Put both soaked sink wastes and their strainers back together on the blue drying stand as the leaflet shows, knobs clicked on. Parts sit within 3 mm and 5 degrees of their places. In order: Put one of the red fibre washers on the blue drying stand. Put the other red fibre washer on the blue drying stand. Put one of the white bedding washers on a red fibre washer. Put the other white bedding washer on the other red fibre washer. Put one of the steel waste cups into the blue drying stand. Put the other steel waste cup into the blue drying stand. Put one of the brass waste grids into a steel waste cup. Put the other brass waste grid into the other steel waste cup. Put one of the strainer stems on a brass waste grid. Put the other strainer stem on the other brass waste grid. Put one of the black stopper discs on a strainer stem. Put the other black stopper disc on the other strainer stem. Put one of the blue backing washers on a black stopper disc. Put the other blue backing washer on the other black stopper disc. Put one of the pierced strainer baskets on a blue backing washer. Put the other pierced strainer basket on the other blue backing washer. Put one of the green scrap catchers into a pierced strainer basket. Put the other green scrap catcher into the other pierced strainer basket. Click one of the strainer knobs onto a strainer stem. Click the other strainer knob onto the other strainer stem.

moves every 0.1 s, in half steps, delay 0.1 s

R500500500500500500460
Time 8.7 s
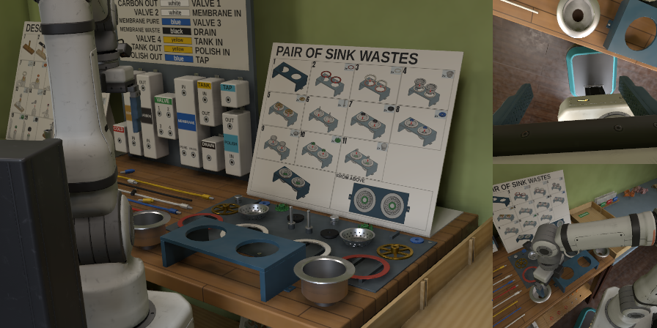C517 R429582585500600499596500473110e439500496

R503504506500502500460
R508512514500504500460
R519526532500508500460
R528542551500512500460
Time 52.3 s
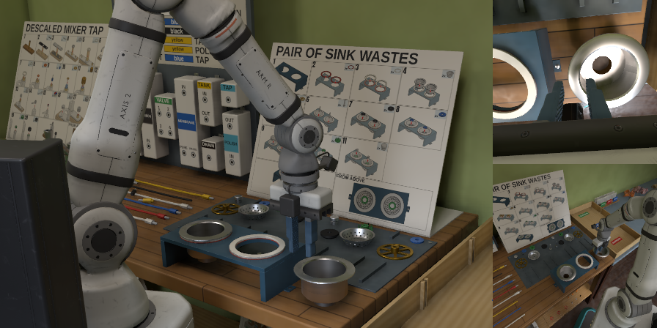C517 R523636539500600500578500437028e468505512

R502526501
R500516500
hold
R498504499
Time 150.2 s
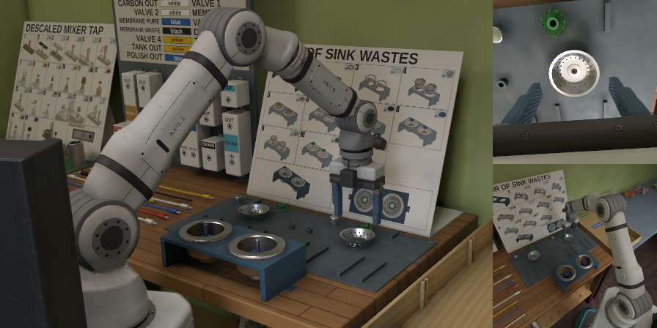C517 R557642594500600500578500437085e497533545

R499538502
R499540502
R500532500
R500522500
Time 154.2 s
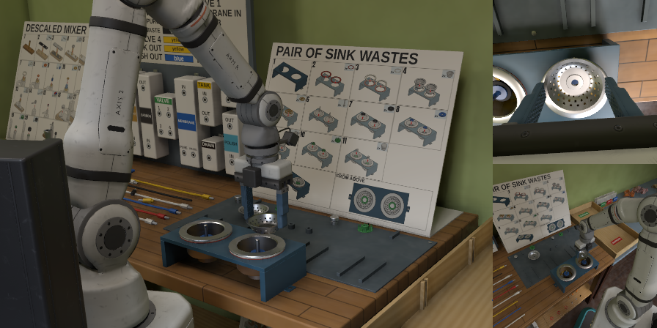C517 R507628562500600500578500437074e458503516

hold
R499500497
R496502495
R493502492
R492502490
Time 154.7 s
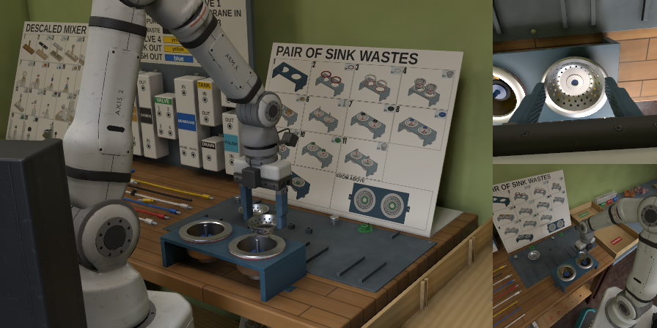C517 R506628561500600500578500437074e458503516

R492500490
R493500492
R493502492
R493502492
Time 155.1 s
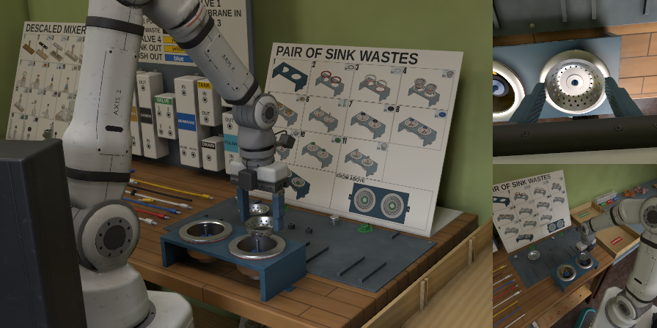C517 R505628559500600500578500437074e457503515

R493502492
R493500492
R492502490
R492502490
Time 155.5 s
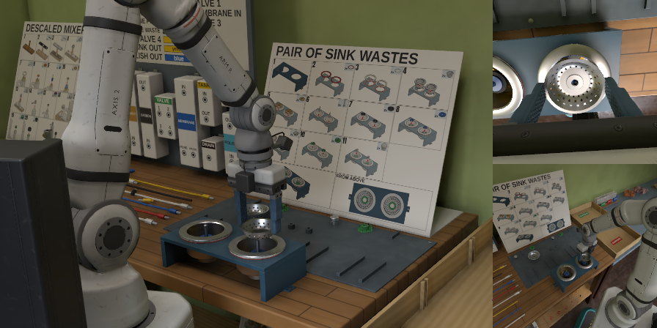C517 R503629558500600500578500437074e456502514

R493504492
R498506496
R500510500
R500512500
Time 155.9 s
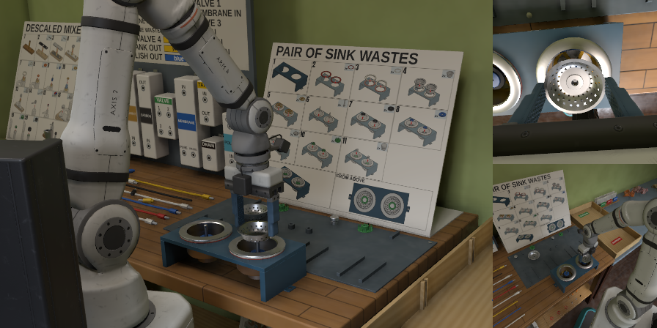C517 R502630556500600500578500437074e456503514

R500512500502500501500
R500510500
R500510500
R500512500
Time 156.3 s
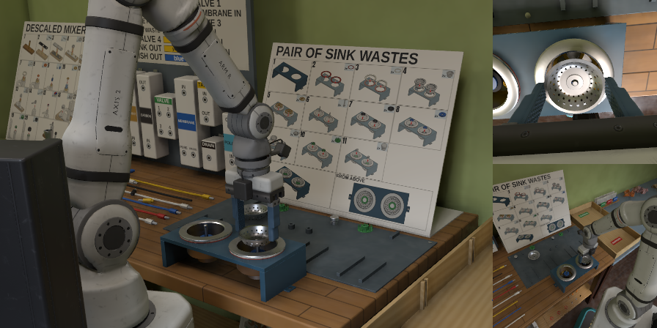C517 R502632556500600500578501437074e458503515

R500512500
R500512500
R500510500
R500510500
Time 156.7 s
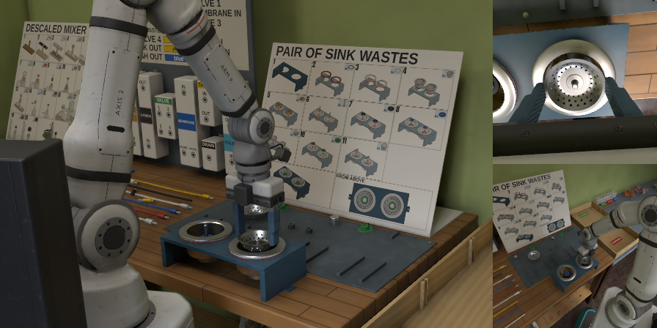C517 R502635556500600500578500437074e459504517

R500508500
hold
R498500499500500500511
hold
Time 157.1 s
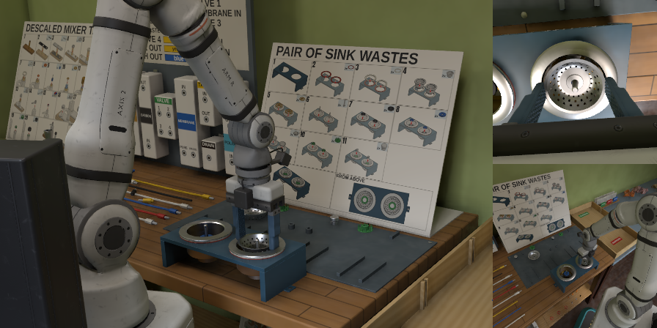C517 R502636556500600500578500437074e460504517

R500500500
hold
hold
hold
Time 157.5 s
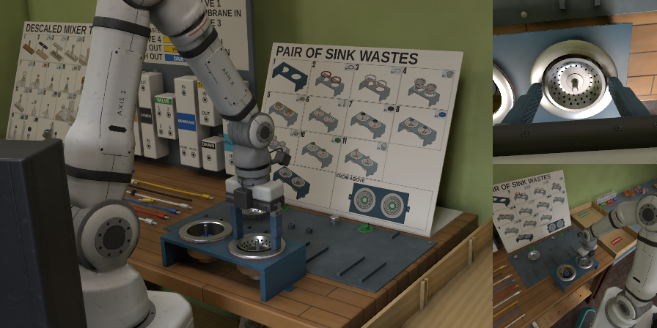C517 R502636556500600500578500437085e460504517

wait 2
R500486500
R499472502
R499460513
R498458531
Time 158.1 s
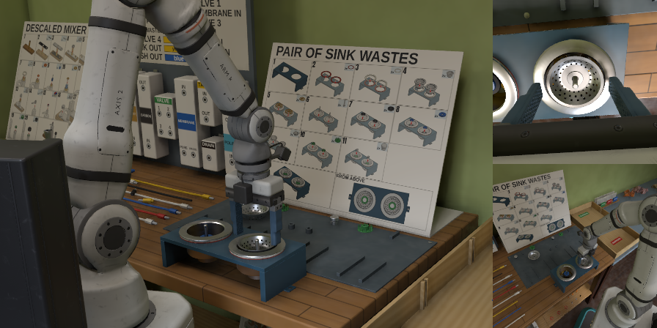C517 R502631557500600500578500437085e457503515

R499472562
R499488590
R498500610
R497500616
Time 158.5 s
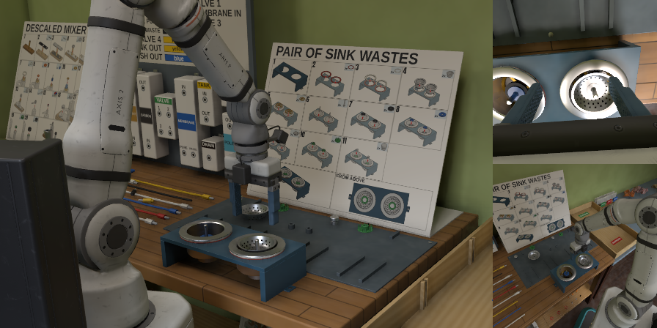C517 R502628574500600500578500437085e459505522

R497500616
R497500616
R497500616
R497500616
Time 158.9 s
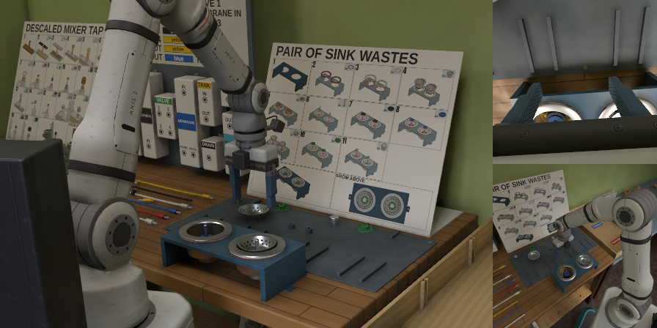C517 R501628597500600500578500437085e463510536

R497500616
R497500616
R497502616
R496506614
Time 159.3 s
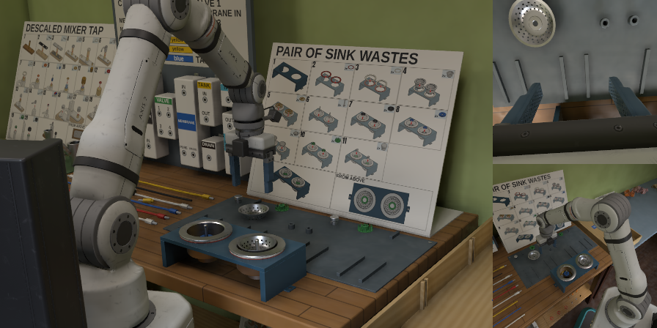C517 R500628621500600500578500437085e465519551

R497522600
R497538584
R500550556
R501552531
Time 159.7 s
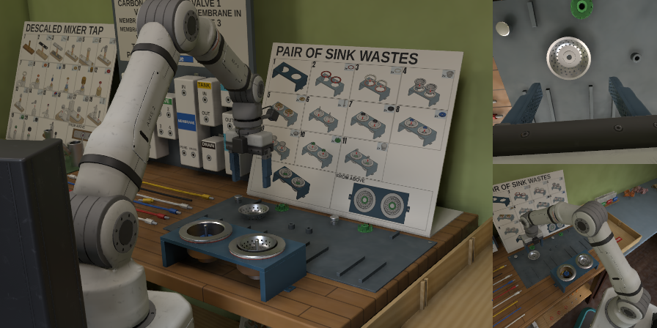C517 R499635639500600500578500437085e467530564

R501540510
R501526503
R500512500
hold
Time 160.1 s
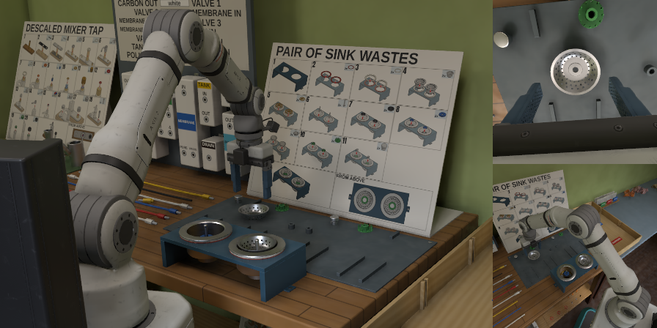C517 R499641640500600500578500437085e469533567

hold
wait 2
R500506500
R500516500
R500530500
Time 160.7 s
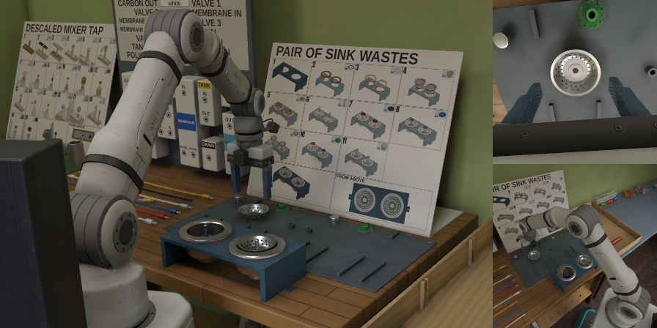C517 R499642640500600500578500437085e469534567

R500538500
R501538498
R501532498
R500522500
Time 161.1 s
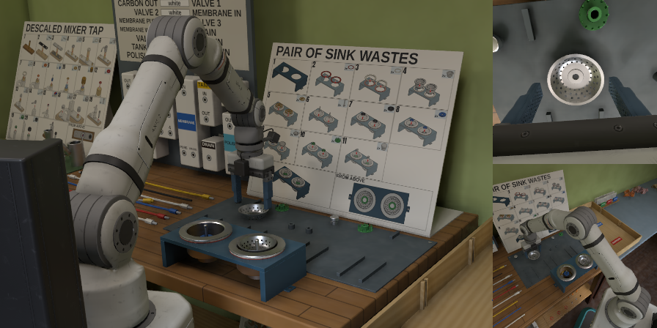C517 R500649640500600500578500437085e470537570

R500514500
R500506500
hold
R500500500500500500494
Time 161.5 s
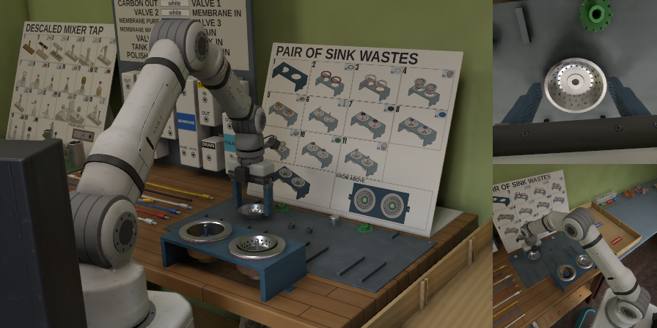C517 R500652640500600500578500437085e470538570

R500500500
hold
R500498500500500500494
R500498500500500500494
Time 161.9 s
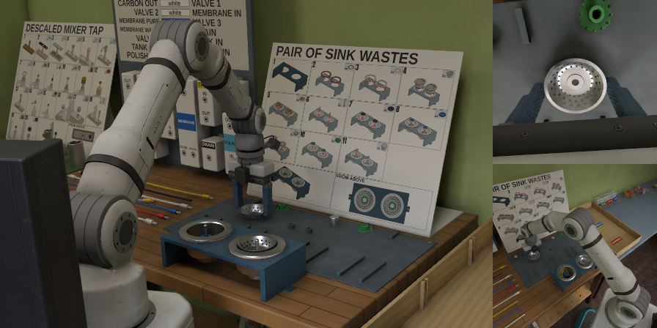C517 R500652640500600500578500437076e470538571

R500500500500500500494
hold
hold
R501500498500500500494
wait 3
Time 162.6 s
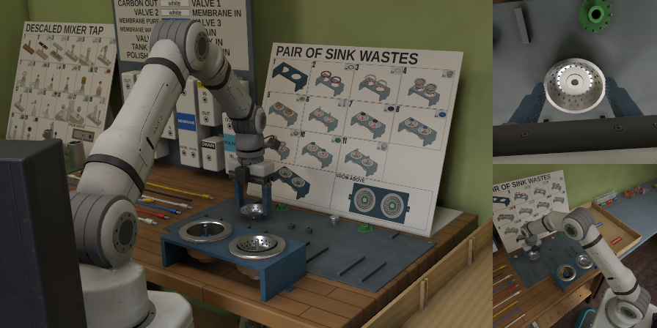C517 R500652640500600500578500437074e470538570

R500486500
R498468499
R498436499
R497414494
R493404477
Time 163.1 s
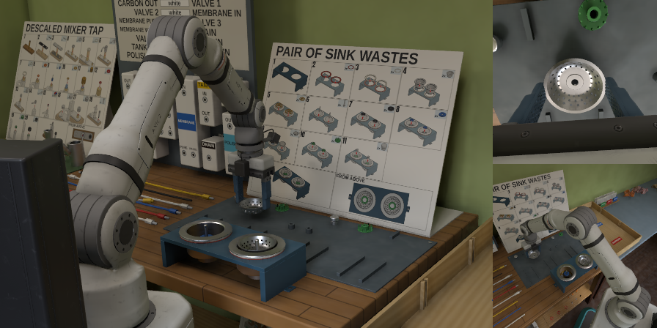C517 R500643640500600500578500437074e468533566

R483412453
R473434427
R466458408
R462480394
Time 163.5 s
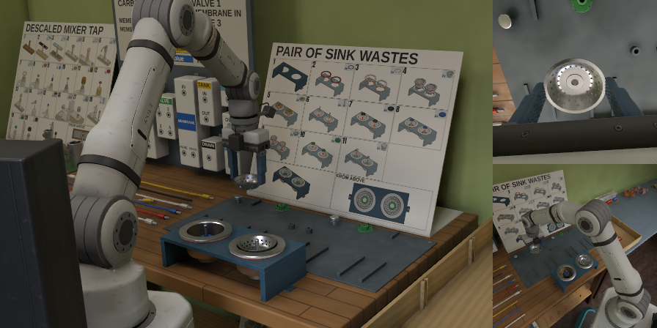C517 R497628632500600501578500437074e465523557

R461492389
R457500387
R459500388
R460500393
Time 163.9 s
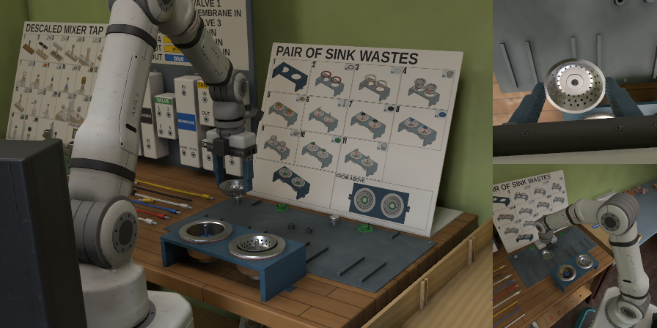C517 R488626607500600501578500437074e456509537

R464500403
R468504419
R477506436
R486508460
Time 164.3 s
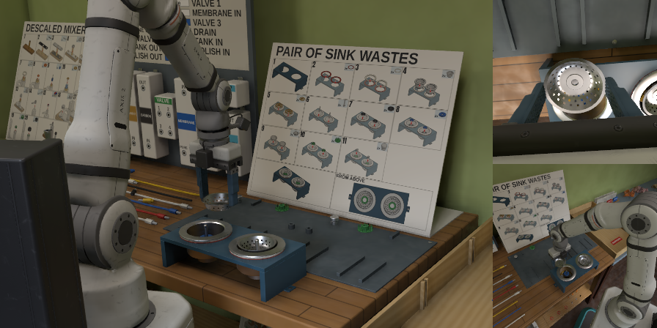C517 R481626588500600501578500437074e451504525

R493510477
R496508491
hold
hold
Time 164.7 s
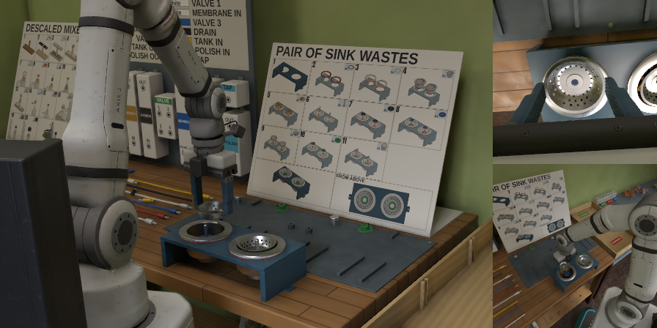C517 R479628583500600500578500437074e451504523

hold
R498500499
R496500495
R493500492
R492500490
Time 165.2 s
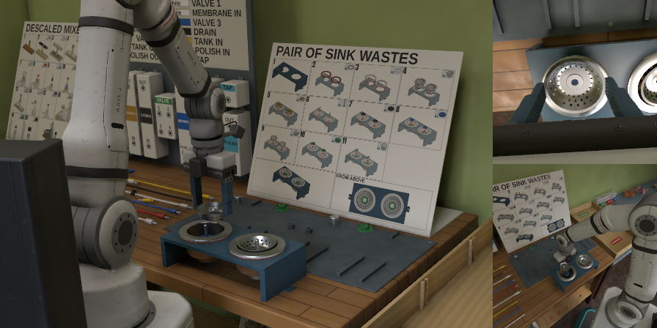C517 R479628583500600500578500437074e450504523

R492502490
R493502492
R493502492
R493502492
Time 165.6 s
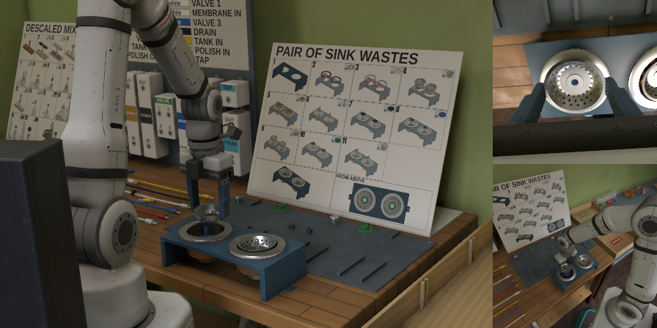C517 R477628581500600500578500437074e450503521

R492502490
R493500492
R493500492
R493500492
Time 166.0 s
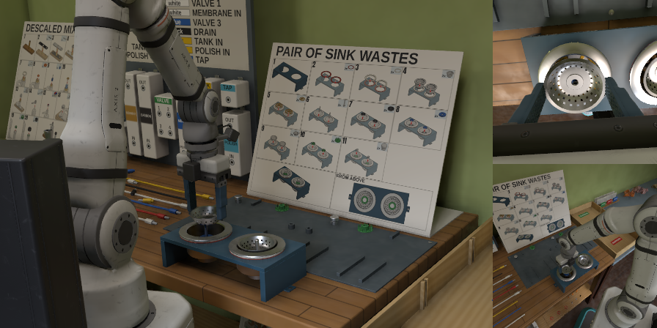C517 R476629579500600500578500437074e449503520

R492504493
R496508495
R498510499
R500510500
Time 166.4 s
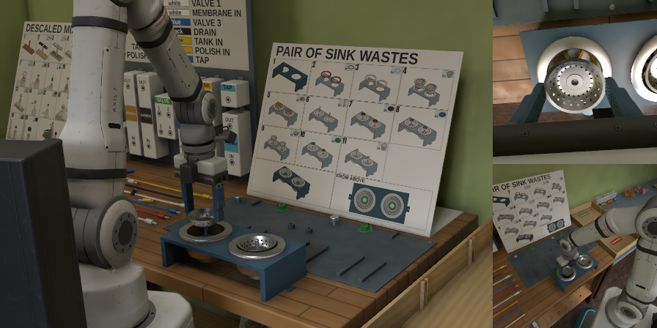C517 R475629578500600500578500437074e449503520

R500510500
R500512500
R500512500
R500512500
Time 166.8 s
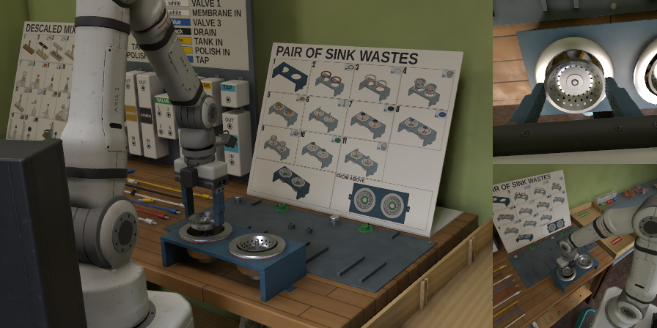C517 R475632578500600500578500437074e450503522

R500510500
R500510500
R500510500
R500512500
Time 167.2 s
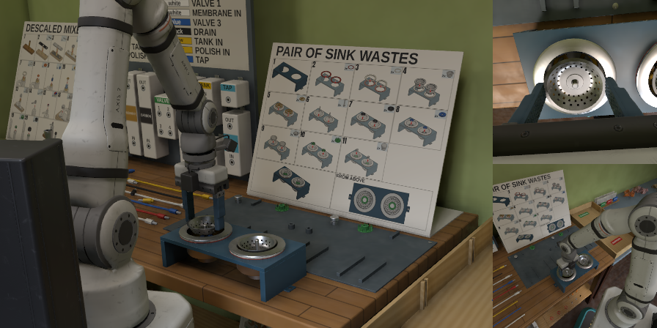C517 R475634578500600500578500437074e451504524

R500508500
R500504500
R498500499500500500511
hold
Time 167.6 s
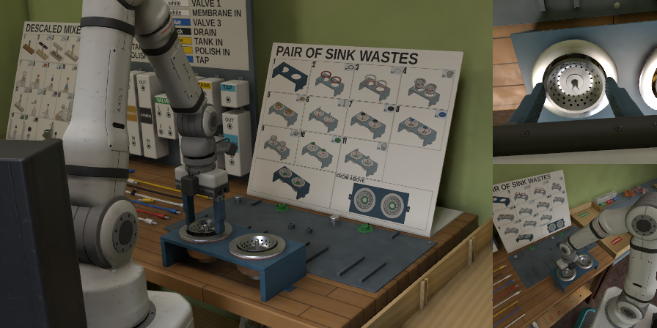C517 R475636578500600500578500437074e451504525

R500500500
hold
hold
hold
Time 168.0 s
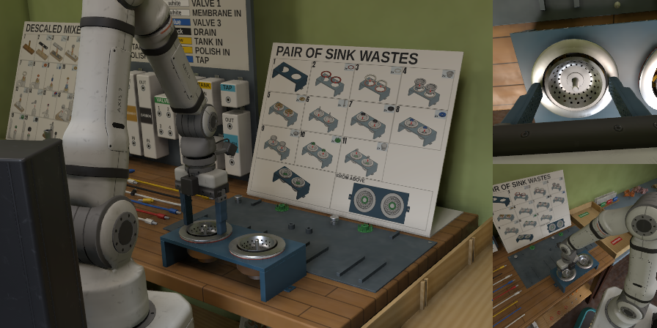C517 R475636578500600500578500437085e451504525

R501486498
R502472501
R508460514
R517458531500500500494
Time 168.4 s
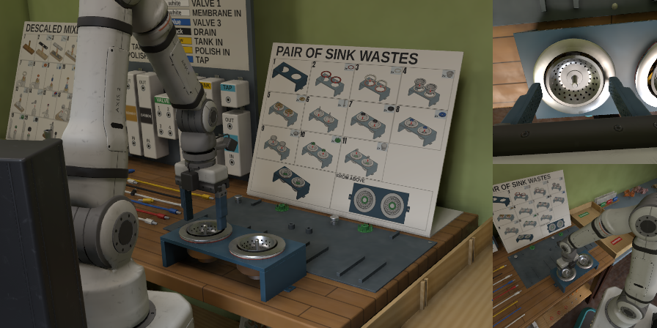C517 R475632578500600500578500437085e450504523

R536472558
R548488581
R557500596500500500494
R561502603
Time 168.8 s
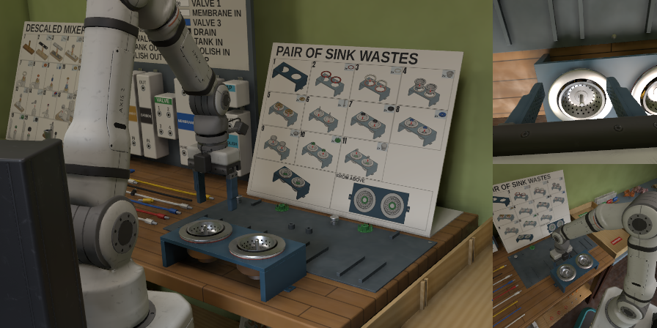C517 R482627591500600500578500437075e453505527

R562500601500500500494
R563500602
R562500604501500498494
R561500603
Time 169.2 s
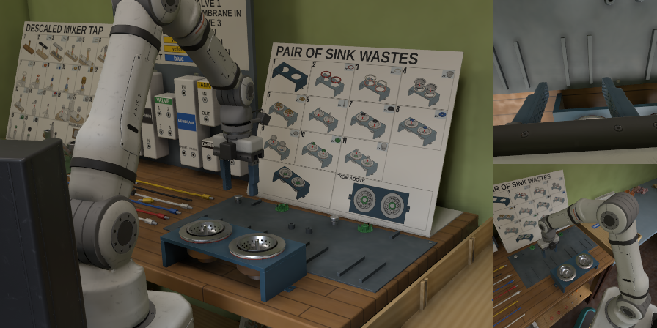C517 R497628615500600499578500437062e463516547

R559498602501500498494
R562500601
R562504601500500500494
R558510599
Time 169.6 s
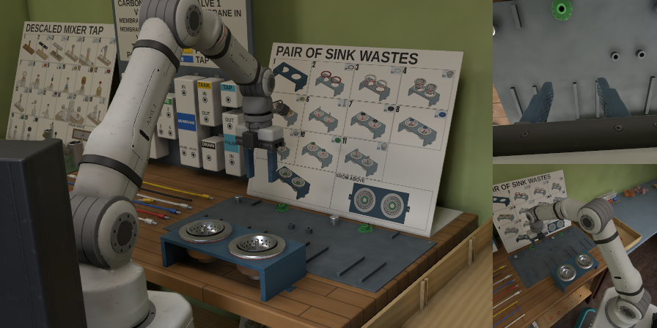C517 R507628633500600499578500437051e469525557

R550530585503500499495
R540550567
R527560541
R513558521
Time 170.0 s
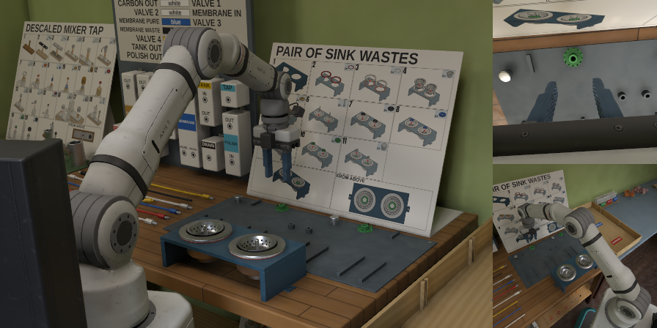C517 R517637650500600500578500437045e477545573

R505544507
R501526503
R500512500
hold
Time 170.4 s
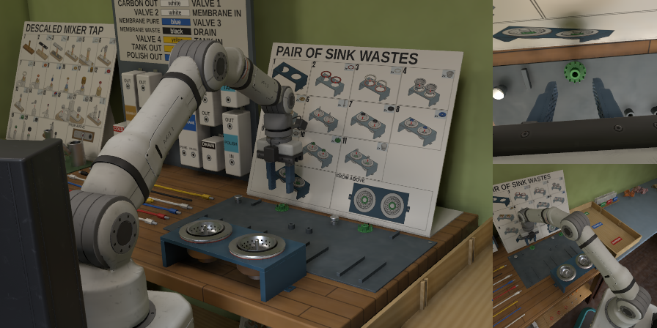C517 R518643651500600500578500437045e479549575

hold
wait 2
R500506500
R500516500
R500528500
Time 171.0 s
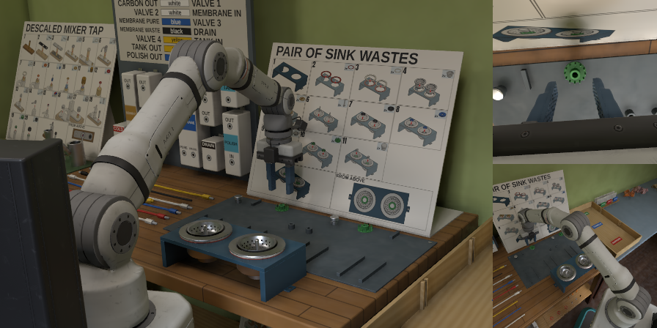C517 R518644651500600500578500437045e479549575

R500536500
R500538500
R500534500
R500522500
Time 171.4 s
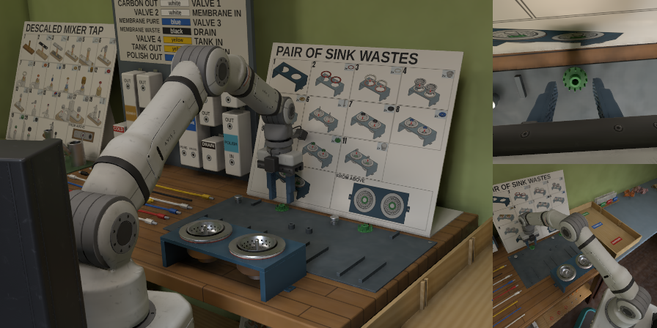C517 R518650651500600500578500437045e479552576

R501514498
hold
hold
hold
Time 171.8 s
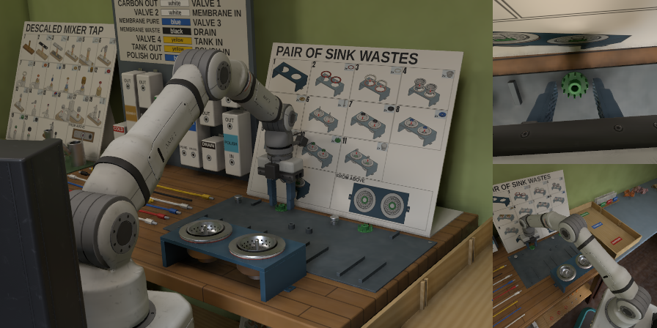C517 R518654651500600500578500437045e480553577

R498500499500500500494
hold
hold
R500498500500500500494
hold
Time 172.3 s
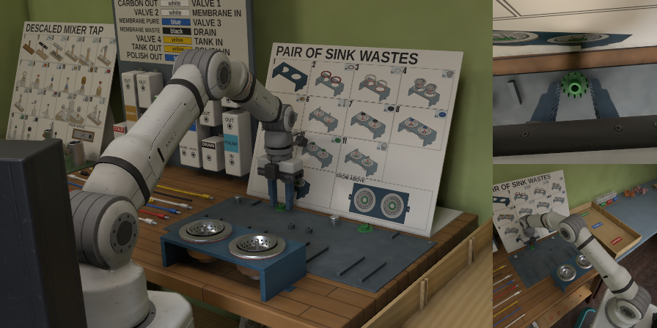C517 R518654651500600500578500437035e480553577

R500498500500500500494
R500500500
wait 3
R500486500
R500470500
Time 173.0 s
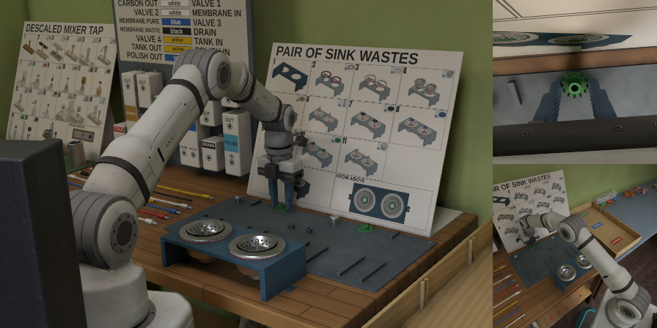C517 R518654651500600500578500437035e480553577

R499440497
R497418494
R491406481
R479410465
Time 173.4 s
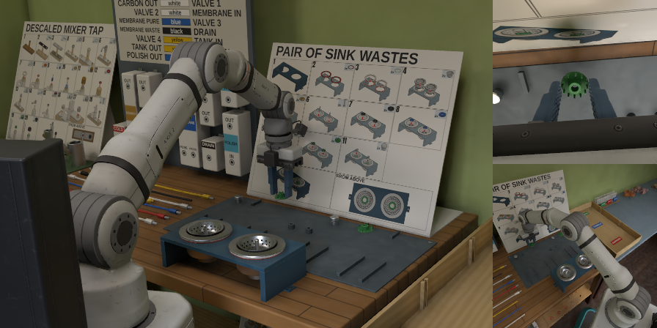C517 R518643651500600500578500437035e478548574

R465430440
R453454422
R446478406
R444492402
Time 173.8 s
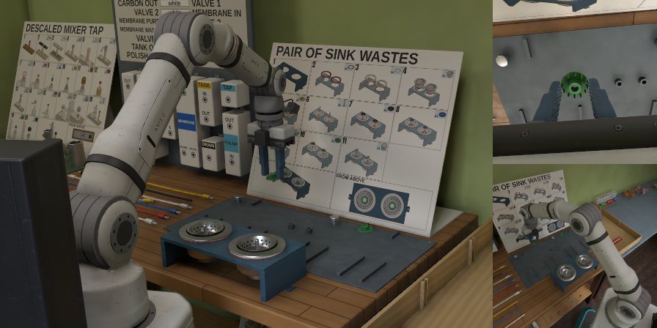C517 R510628638500600501578500437035e471528560

R441498398
R440500400
R440498400
R442500401
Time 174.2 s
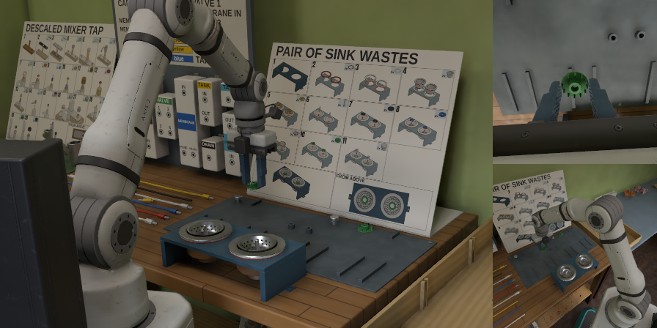C517 R498628617500600501578500437035e463515546

R443500400
R443500400
R444498405
R450500415
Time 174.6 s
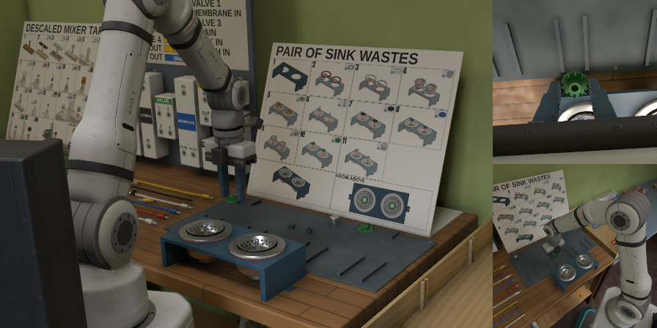C517 R488628599500600501578500437035e457509535

R460504430
R469506445
R479508465
R488510481
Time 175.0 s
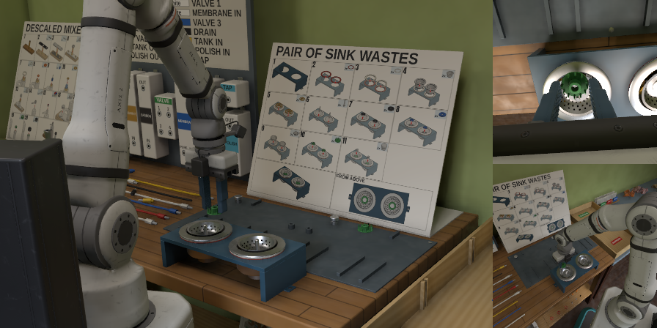C517 R479629584500600501578500437035e451504524

hold
hold
R500500500
hold
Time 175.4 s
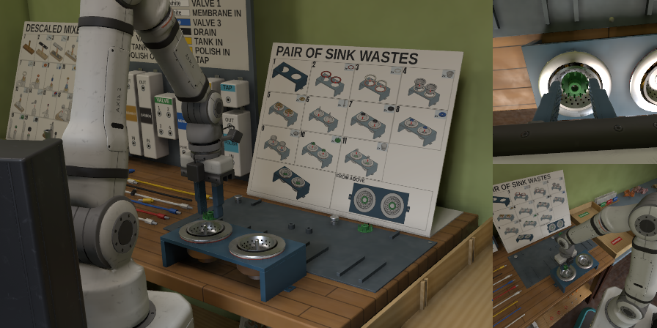C517 R478630582500600500578500437035e451504523

hold
R498500496
R495502493
R492502490
R492504490
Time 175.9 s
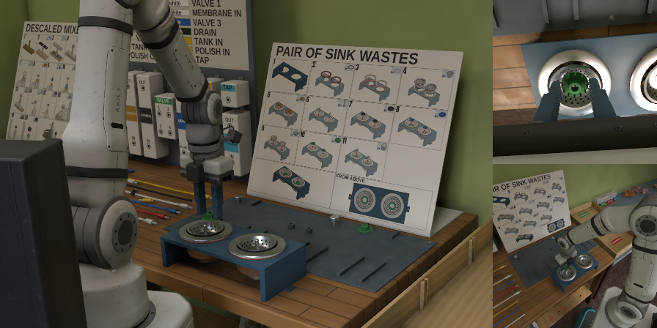C517 R477630581500600500578500437035e450504523

R492502490
R493502492
R493502492
R493504492
